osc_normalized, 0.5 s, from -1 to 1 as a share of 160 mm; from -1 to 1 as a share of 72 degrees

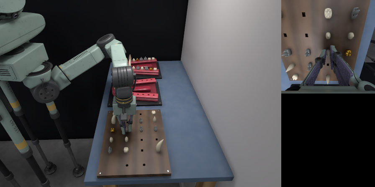R 631 -110 20, 0 0 -100, -99 -17 0, 11. Camera 770 -622 584, -12 80 -59, 99 14 -1

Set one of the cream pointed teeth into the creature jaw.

[-0.018, 0.103, 0.364, 0.002, 0.000, -0.057, 1.00]
